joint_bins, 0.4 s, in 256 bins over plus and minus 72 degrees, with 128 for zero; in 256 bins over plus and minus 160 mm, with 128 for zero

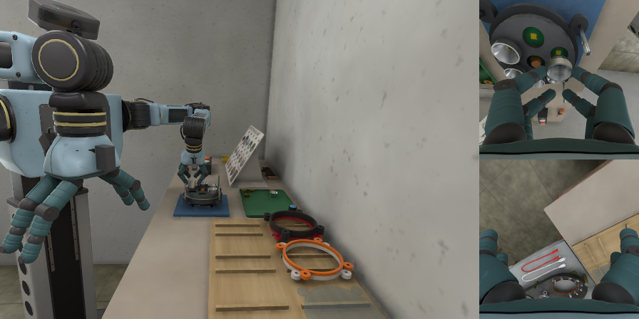R joints 122 35 -120 74 -63 87 117, 557 -235 233, 0 0 -100, -7 100 0, 112, tips 19 -85 119, 19 84 120, -19 84 120, -19 -84 120. L joints 95 78 -100 138 -88 108 -77, 279 314 118, -26 27 -93, -73 -68 0, 30, tips 18 23 131, 19 -23 131, -19 -12 128, -19 13 128. Torso joints 703. Base. Camera 909 -428 422, -49 84 -23, 86 51 5

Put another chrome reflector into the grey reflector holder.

128 128 128 128 128 128 128 255 128 128 128 128 128 128 128 128 128 128 128 128 127 127 126 127 126 126 128 34 128 128 128 128 128 128 128 128 128 128 128 128 128 128 128 128
